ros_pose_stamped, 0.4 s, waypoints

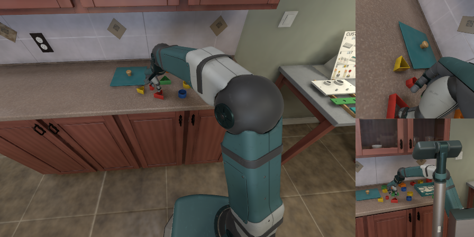R 577 350 988, 12 -12 -99, 70 72 0, 20, tips 15 22 125, 15 71 125, 6 44 74. Base. Head 6 50. Camera 17 181 1426, 64 7 -76, 11 -99 0
pose: {position: {x: 0.5775, y: 0.3500, z: 0.9878}, orientation: {x: 0.374, y: 0.924, z: -0.032, w: 0.077}}
gripper: {position: 0.0199}
thumb: {thumb_x: 0.0154, thumb_y: 0.0224, thumb_z: 0.1246}
index: {index_x: 0.0152, index_y: 0.0712, index_z: 0.1254}
middle: {middle_x: 0.0063, middle_y: 0.0436, middle_z: 0.0743}
base: {forward: 0.0000, left: 0.0000, turn_left: 0.000}
head: {pan: 0.106, tilt: 0.867}

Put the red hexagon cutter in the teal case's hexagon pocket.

pose: {position: {x: 0.6453, y: 0.3949, z: 0.9775}, orientation: {x: 0.339, y: 0.934, z: -0.037, w: 0.107}}
gripper: {position: 0.0202}
thumb: {thumb_x: 0.0155, thumb_y: 0.0222, thumb_z: 0.1246}
index: {index_x: 0.0150, index_y: 0.0714, index_z: 0.1255}
middle: {middle_x: 0.0062, middle_y: 0.0439, middle_z: 0.0741}
